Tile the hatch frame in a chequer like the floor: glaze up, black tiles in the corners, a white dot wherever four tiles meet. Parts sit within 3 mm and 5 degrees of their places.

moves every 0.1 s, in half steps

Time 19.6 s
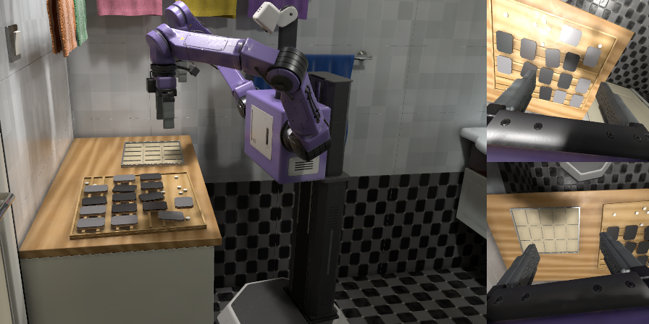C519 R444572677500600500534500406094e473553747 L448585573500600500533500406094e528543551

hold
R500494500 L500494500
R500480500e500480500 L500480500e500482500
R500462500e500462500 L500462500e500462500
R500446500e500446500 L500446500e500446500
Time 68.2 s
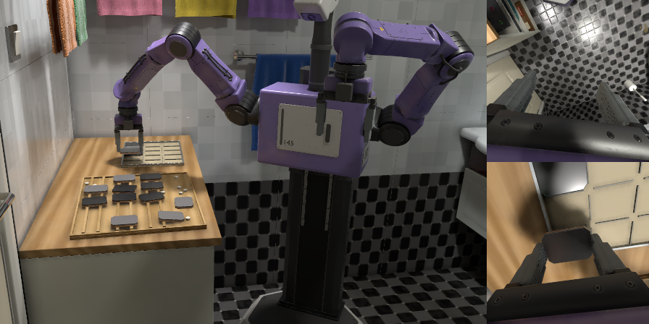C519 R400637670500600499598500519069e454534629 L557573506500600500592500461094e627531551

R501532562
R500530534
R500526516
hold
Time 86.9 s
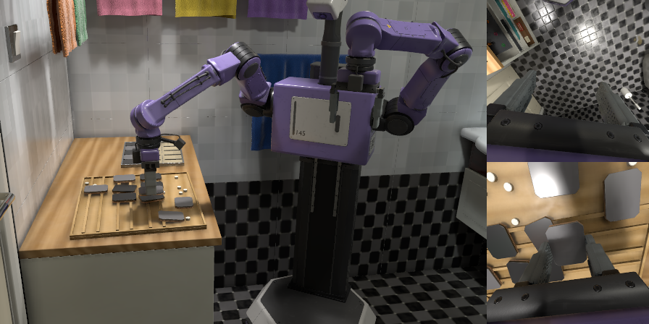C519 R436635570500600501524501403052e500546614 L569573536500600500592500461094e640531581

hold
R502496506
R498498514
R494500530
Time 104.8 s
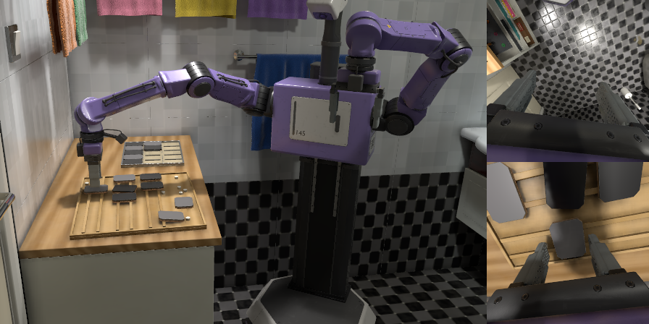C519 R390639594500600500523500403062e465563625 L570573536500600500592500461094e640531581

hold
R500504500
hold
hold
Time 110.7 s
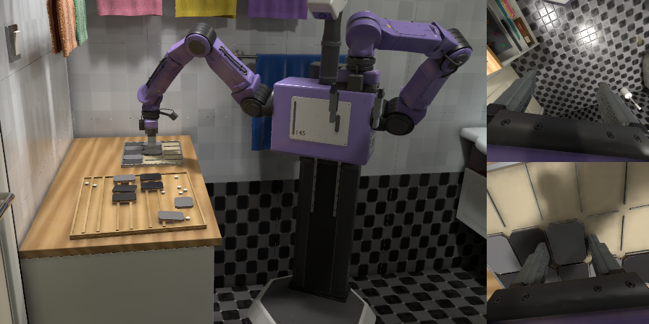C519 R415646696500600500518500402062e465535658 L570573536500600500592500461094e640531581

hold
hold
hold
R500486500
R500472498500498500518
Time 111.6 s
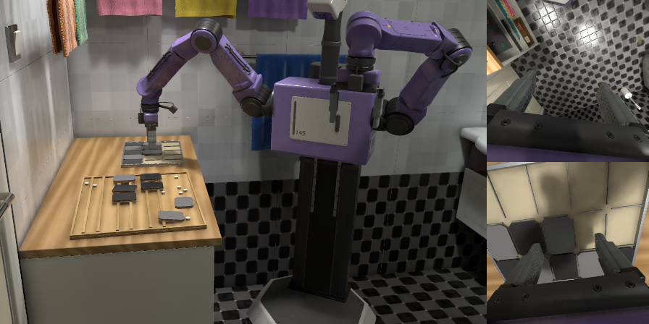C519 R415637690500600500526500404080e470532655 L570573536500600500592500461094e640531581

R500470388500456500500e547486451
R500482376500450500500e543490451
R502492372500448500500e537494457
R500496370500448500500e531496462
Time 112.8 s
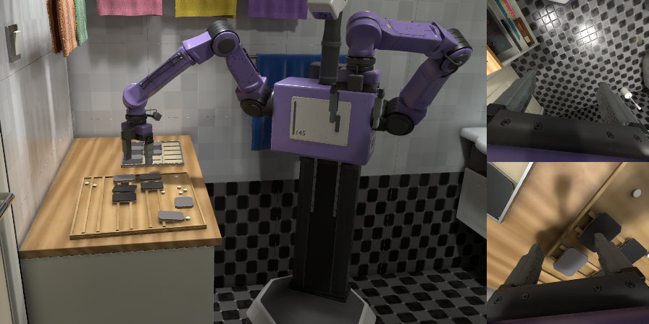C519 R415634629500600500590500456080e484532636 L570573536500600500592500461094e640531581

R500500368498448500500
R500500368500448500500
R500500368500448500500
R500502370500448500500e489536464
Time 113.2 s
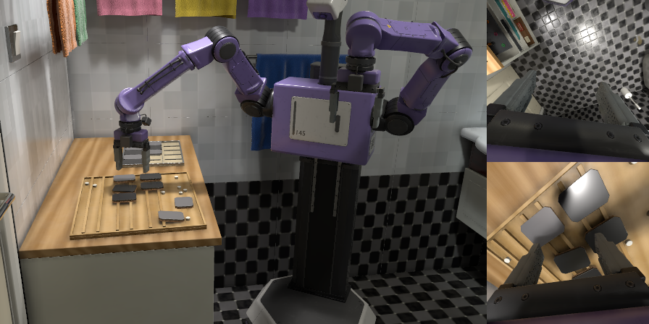C519 R415634608500600501599500483080e484536631 L570573536500600500592500461094e640531581

R500504370498448500500e487542462
R500508372498448500500
R500512382498452500500
R501516398498458500500
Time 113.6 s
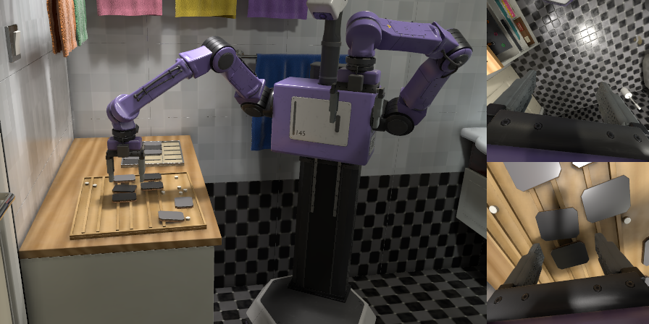C519 R415636588500600500599500511080e481543625 L570573536500600500592500461094e640531581

R501518422498470500500
R501520448498480500500
R500522470
R500522486500494500500
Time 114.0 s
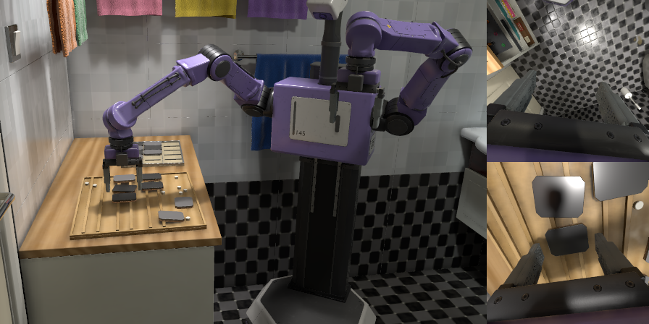C519 R415639579500600500597500522080e479549622 L570573536500600500592500461094e640531581

hold
R500510500
hold
hold
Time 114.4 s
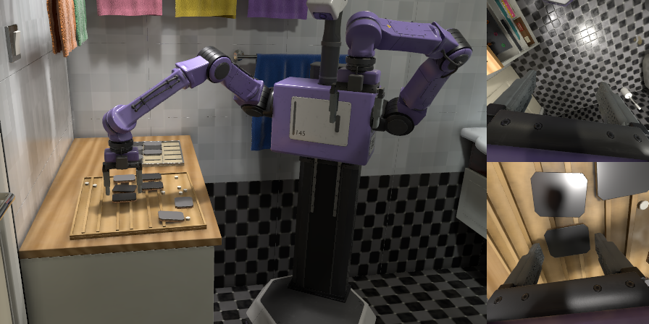C519 R415641579500600500597500523080e478550622 L570573536500600500592500461094e640531581

hold
R500510500
R500518500498502500500
R500522500
R500520500
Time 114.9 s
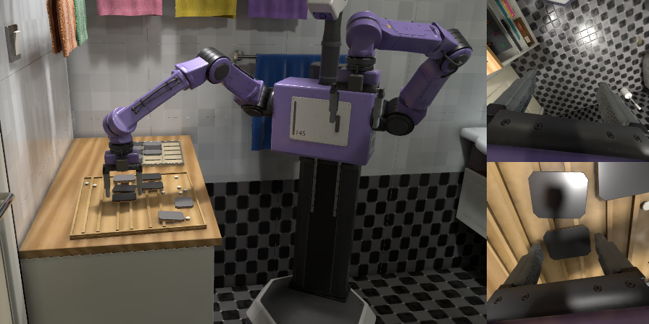C519 R415643579500600500597500523080e478551621 L570573536500600500592500461094e640531581

hold
hold
hold
R500500500500500500492
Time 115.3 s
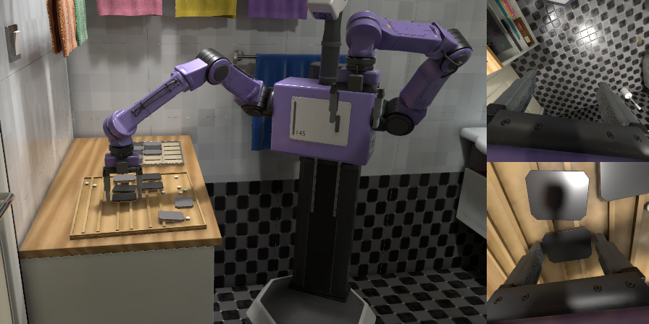C519 R415644579500600499597500523080e477552621 L570573536500600500592500461094e640531581

hold
R500500500500500500492
R500500500500500500492
hold
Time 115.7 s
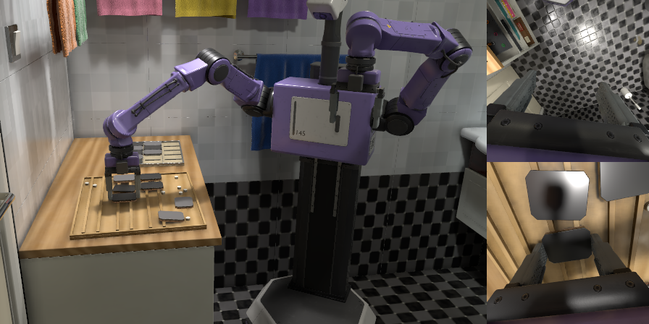C519 R415644579500600499597500523069e477552621 L570573536500600500592500461094e640531581

hold
R500500500500500500492
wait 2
R500486500
R500472502
R500458514
R502454532e518464516
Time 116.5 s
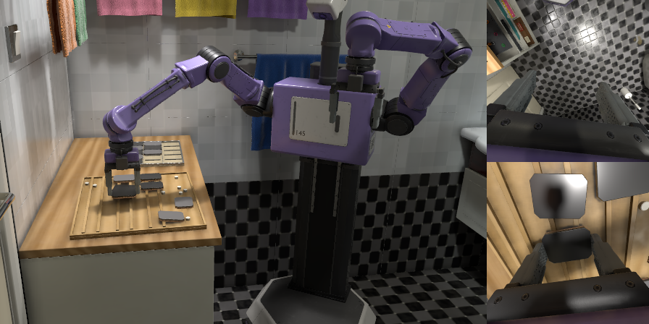C519 R415640580500600499597500523069e478550622 L570573536500600500592500461094e640531581

R503456566
R503462596502502500500
R504474622
R504484634
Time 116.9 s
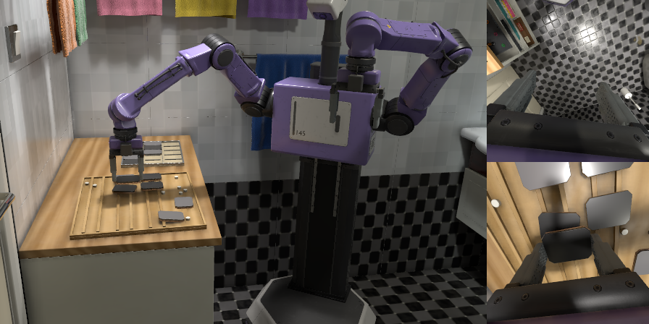C519 R415635595500600500598500522069e481541627 L570573536500600500592500461094e640531581

R506494640500502500500e511446556
R506498642e509452556
R506500642
R506500642502502500500
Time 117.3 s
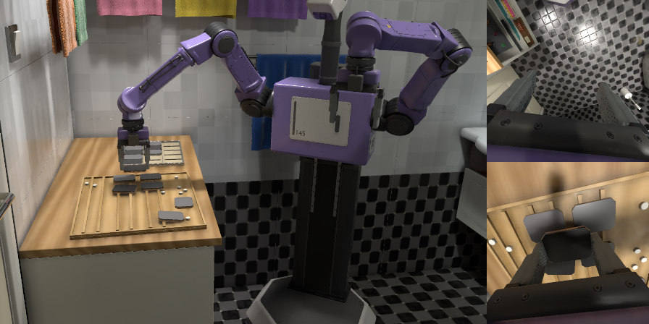C519 R416634617500600499598501521069e482533637 L570573536500600500592500461094e640531581

R506500642
R504500642
R504500642e495476558
R504500640500502498500e495480558
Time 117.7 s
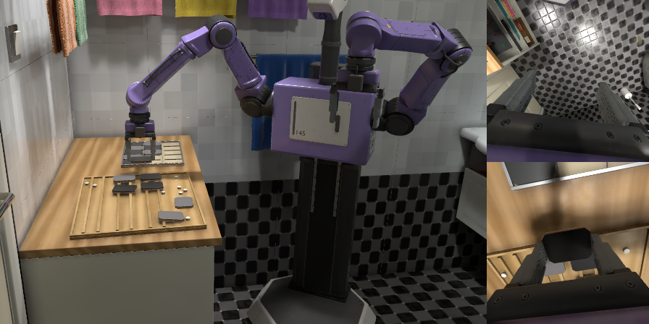C519 R416634640500600499598500521069e482527647 L570573536500600500592500461094e640531581

R506500640
R506502640e493488548
R506506640502502500500e490496528
R504512640e482504514
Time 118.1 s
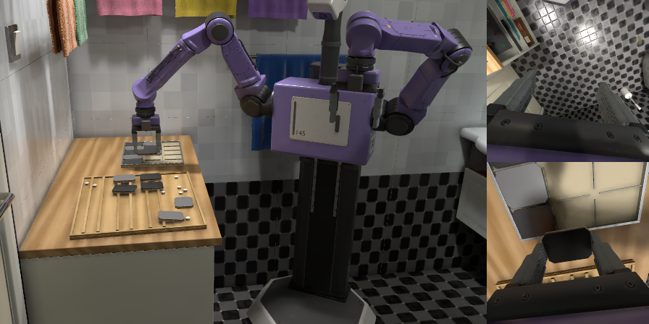C519 R417635662501600499598500520069e480525655 L570573536500600500592500461094e640531581

R504518626e476512506
R502524610502502500500e470514510
R501530584e468516514
R501532558
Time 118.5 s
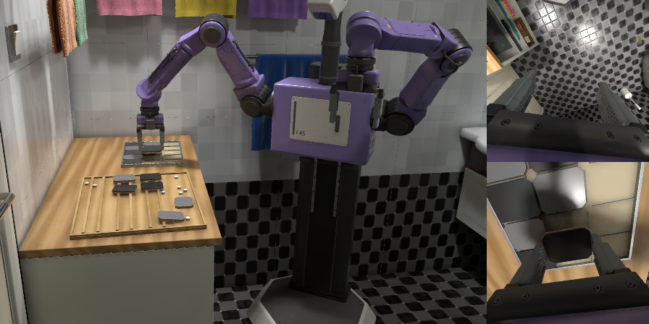C519 R417639679501600499598499519069e476527658 L570573536500600500592500461094e640531581

R500532534
R500526516
R500518506
hold
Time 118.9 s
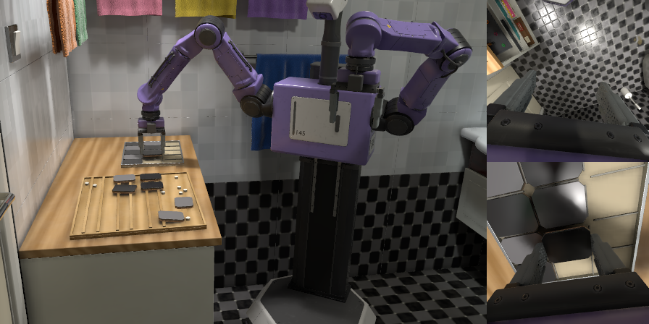C519 R417643682501600500598499519069e473529659 L570573536500600500592500461094e640531581

hold
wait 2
R502504498500500502500
R502510498
R502512498
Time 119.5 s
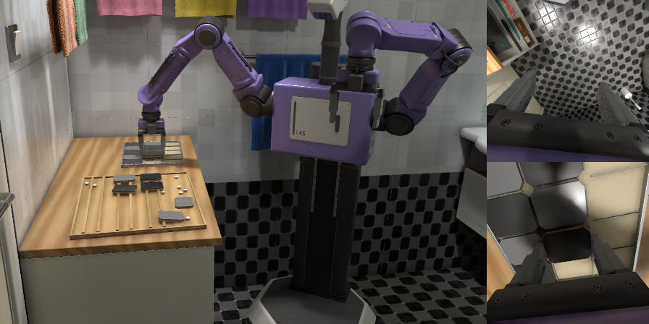C519 R417644682500600500598500519069e472529660 L570573536500600500592500461094e640531581

R500512500500500500510
R500508500
hold
hold
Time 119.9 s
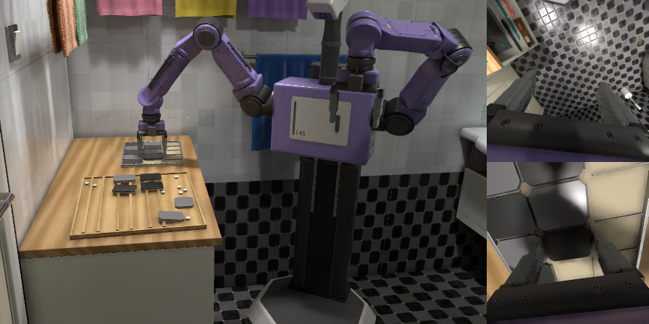C519 R417646682500600500598500519079e471530660 L570573536500600500592500461094e640531581

hold
R502486500
R502472498500502500492
R504456486500506500500
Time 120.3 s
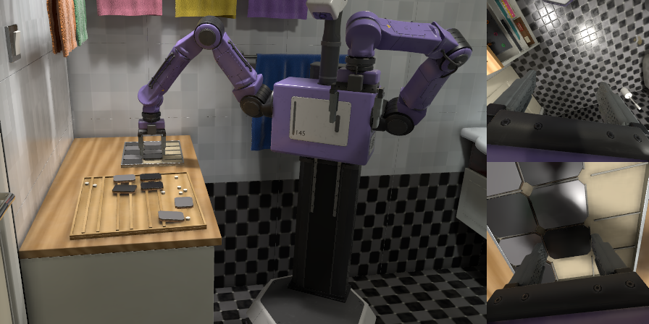C519 R418643682500600500598500518071e472529660 L569573536500600500592500461094e640531581

R510450466498512500492
R519450432498522500500
R529458398496532500500e563484433
R536470373496540500500
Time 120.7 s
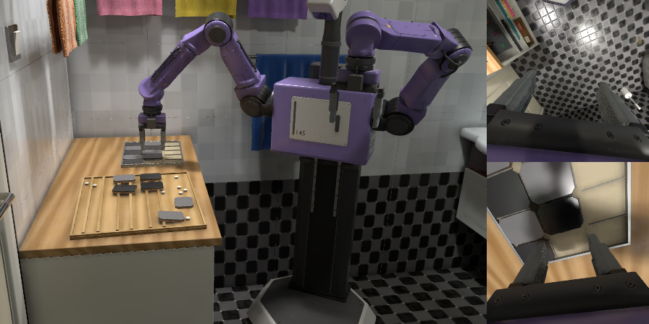C519 R420636671499600499600501506063e480526654 L570573536500600500592500461094e640531581

R542484359496546500500
R544492353496548498500
R542498351494550498500
R542500351494550500500e567514429
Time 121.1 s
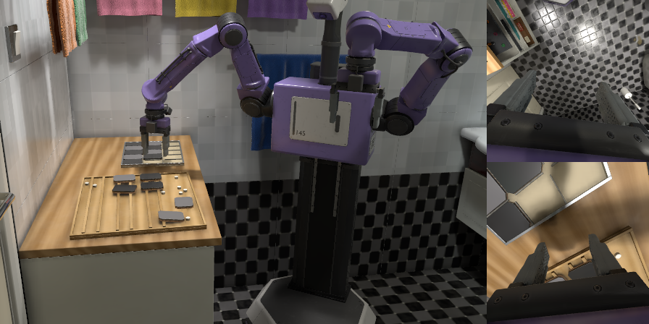C519 R427634648499600497598501479063e491526641 L570573536500600500592500461094e640531581

R542502351494550500500e567520431
R544500349494550500500e569524435
R544500349494550500500e567526443
R544500349494548502500e559522455
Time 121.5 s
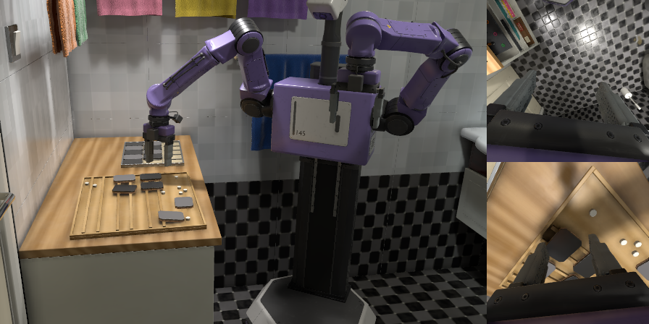C519 R434634624497600495588501453063e502529630 L570573536500600500592500461094e640531581

R542502349494548502500e544512473
R542502349494548502500e528506488
R540500349494550502500e516504492
R540498349494550502500e508508490
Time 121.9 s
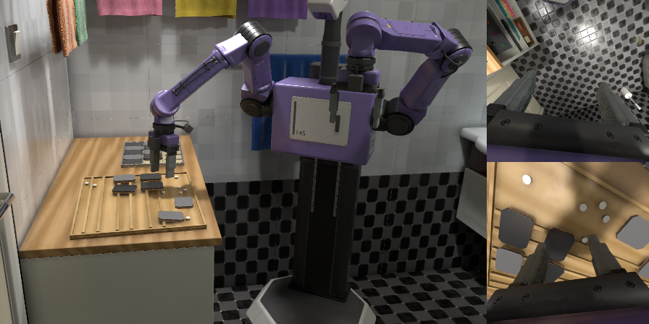C519 R440634601494600495573501432063e508532626 L570573536500600500592500461094e640531581

R540498349494550504500e502512486
R540500349496550504500e498520480
R540500349496550504500e492526474
R540502349496550504500e488534466
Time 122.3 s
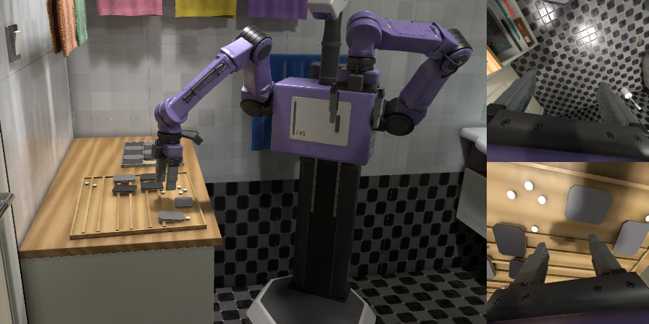C519 R446635577490599495552501414063e509535623 L570573536500600500592500461094e640531581

R540508353496548504500e483542462
R538514367496544504500e479546460
R532518386496538504500e477548462
R525520414496530502500e482542468
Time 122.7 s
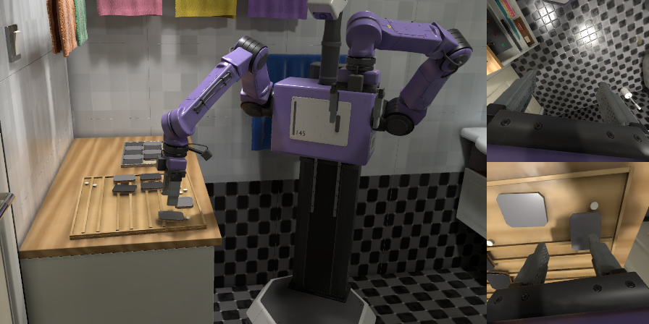C519 R452637556487599497530501405063e506542617 L570573536500600500592500461094e640531581

R515522440496522502500e482534476
R508524466e484524486
R504524484e484514492
hold
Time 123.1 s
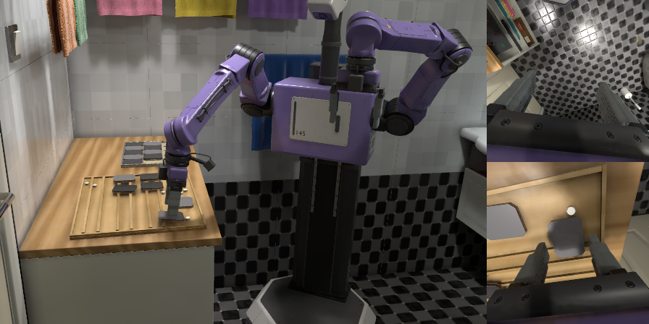C519 R454641550486599497523500403063e503546614 L570573536500600500592500461094e640531581

hold
hold
hold
R500512500500500498500
R498522502502500498500
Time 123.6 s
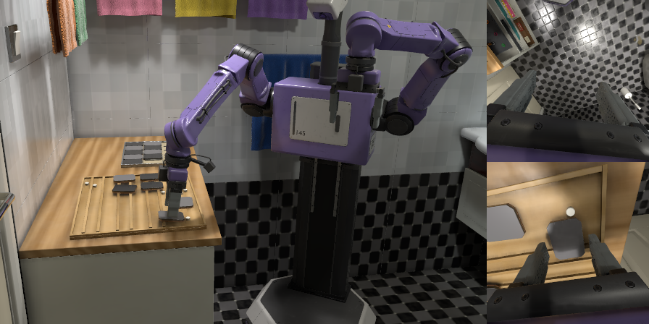C519 R454641550486599497523500403063e502547614 L570573536500600500592500461094e640531581

R498526502
R500522502
R500512500
hold
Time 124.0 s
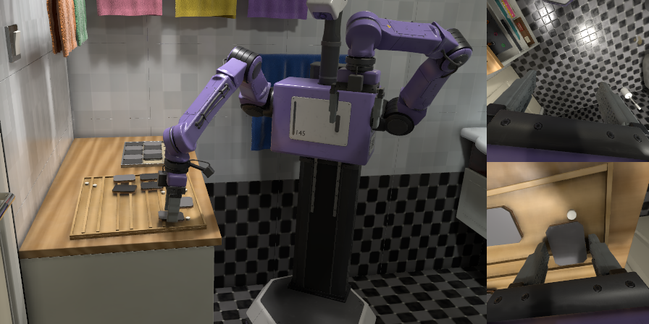C519 R454645550487599498523501403063e501549612 L570573536500600500592500461094e640531581

hold
R500500500500500500492
hold
R500500500500500500492
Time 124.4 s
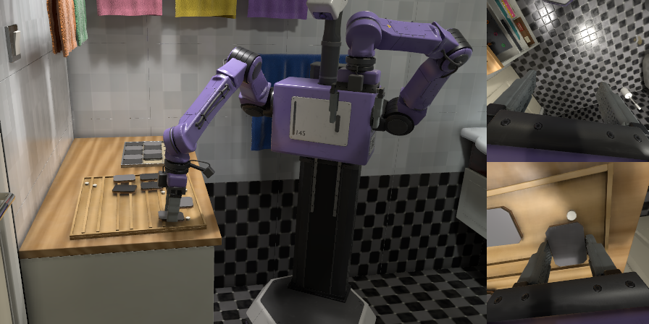C519 R454645550487599498523501403055e501549612 L570573536500600500592500461094e640531581

hold
hold
hold
R500486500500500500492
R500472504
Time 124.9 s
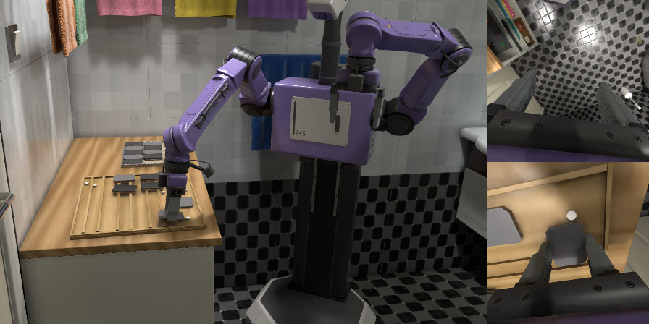C519 R454644550487599498523501403052e501549612 L570573536500600500592500461094e640531581

R496458514
R492450532500500498500
R481452566
R471458600500502496500
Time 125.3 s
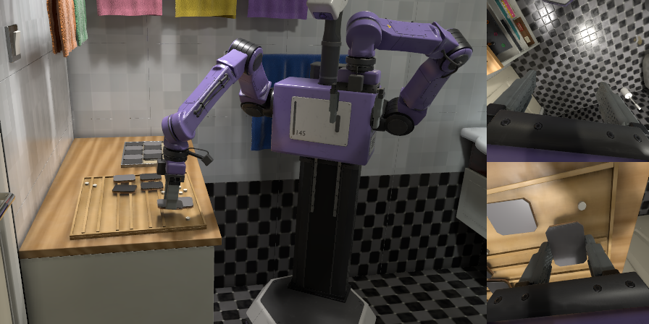C519 R452637556488599497523500403052e502543616 L570573536500600500592500461094e640531581

R464472627502502496500
R462482641502502494500
R460492645
R460496647502502494500
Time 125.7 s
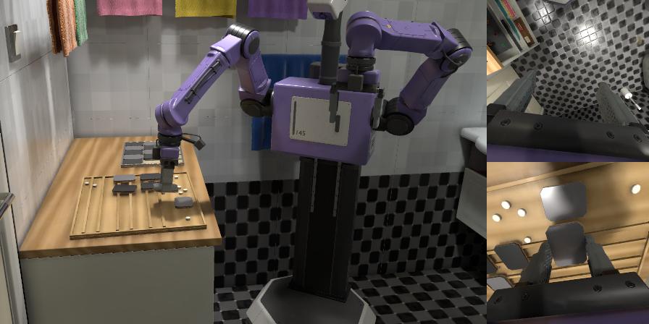C519 R446634578490599497522500403052e500532627 L570573536500600500592500461094e640531581

R458500647
R460500647502502496500
R460500647502502496500
R460500647502502496500
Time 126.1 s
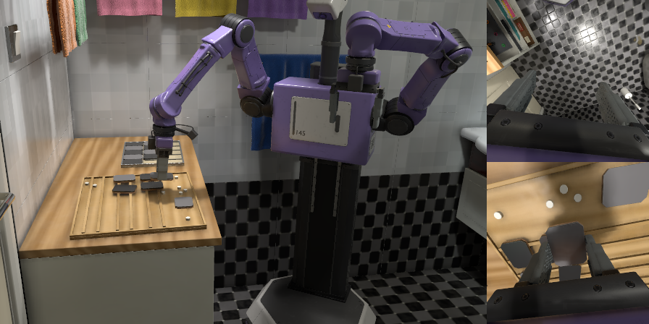C519 R439634601493600498521499402052e495526639 L570573536500600500592500461094e640531581

R460502647502502496500
R458502647502502496500
R458500647504502496500
R458500647502502494500e477490558
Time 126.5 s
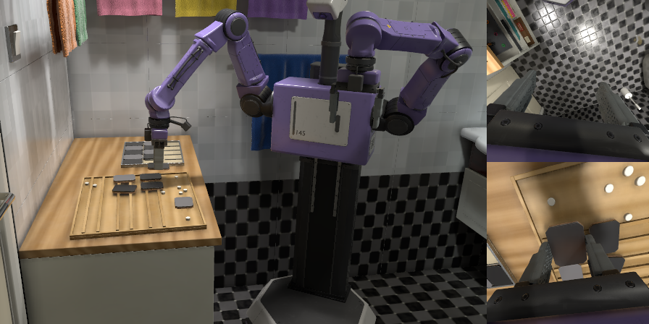C519 R432634624495600498521499402052e490522651 L570573536500600500592500461094e640531581

R458500647e485496538
R458502649502502496500e486500518
R458506647504502496500e482506504
R458512645504502496500e472512496
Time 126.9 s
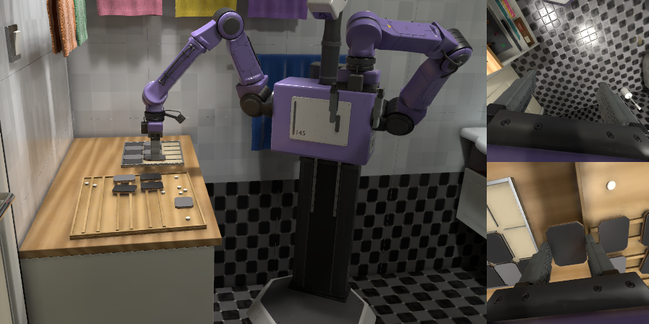C519 R426635647498600499520499402052e487522657 L570573536500600500592500461094e640531581

R462518633e462520491
R466524617502502498500e458522489
R473528588e458522495
R481532562
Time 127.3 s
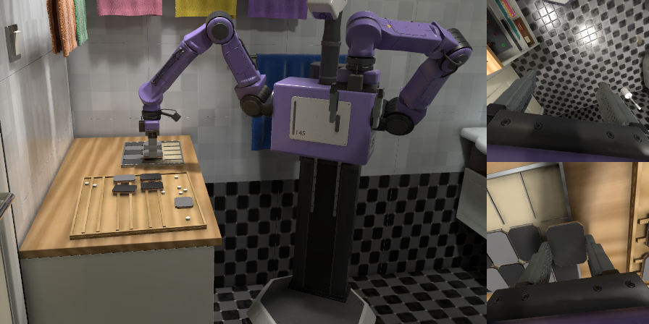C519 R421639665500600499519499402052e481525656 L569573536500600500592500461094e640531581

R489530536
R494526518
R498518506
hold
